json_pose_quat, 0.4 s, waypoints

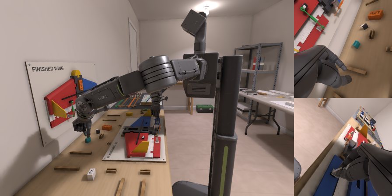R 305 5 54, -2 8 -100, -24 97 8, 0, tips 13 35 105, 13 49 106, 5 37 56, -8 35 50, -18 34 45. L 522 442 120, 0 0 -100, -91 42 0, 6, tips 13 -26 105, 13 -52 105, 6 -37 62, -8 -34 55, -18 -32 50. Base. Camera 51 915 426, 33 -92 -23, -94 -33 -3
{"right": {"position": [0.305, 0.005, 0.054], "rotation": [0.005, 0.119, -0.992, -0.039], "gripper": 0.000, "thumb": [0.013, 0.035, 0.105], "index": [0.013, 0.049, 0.106], "middle": [0.005, 0.037, 0.056], "ring": [-0.008, 0.035, 0.050], "little": [-0.018, 0.034, 0.045]}, "left": {"position": [0.522, 0.442, 0.120], "rotation": [0.002, 0.539, -0.842, 0.000], "gripper": 0.006, "thumb": [0.013, -0.026, 0.105], "index": [0.013, -0.052, 0.105], "middle": [0.006, -0.037, 0.062], "ring": [-0.008, -0.034, 0.055], "little": [-0.018, -0.032, 0.050]}, "base": [0.000, 0.000, 0.000]}

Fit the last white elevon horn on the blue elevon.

{"right": {"position": [0.305, 0.005, 0.052], "rotation": [0.008, 0.098, -0.994, -0.050], "thumb": [0.013, 0.043, 0.103], "index": [0.014, 0.041, 0.103], "ring": [-0.009, 0.034, 0.050], "little": [-0.017, 0.033, 0.045]}, "left": {"position": [0.522, 0.441, 0.120], "rotation": [0.002, 0.538, -0.843, -0.002], "thumb": [0.012, -0.026, 0.105], "index": [0.013, -0.053, 0.106], "middle": [0.005, -0.037, 0.062], "ring": [-0.008, -0.034, 0.056], "little": [-0.017, -0.032, 0.049]}}
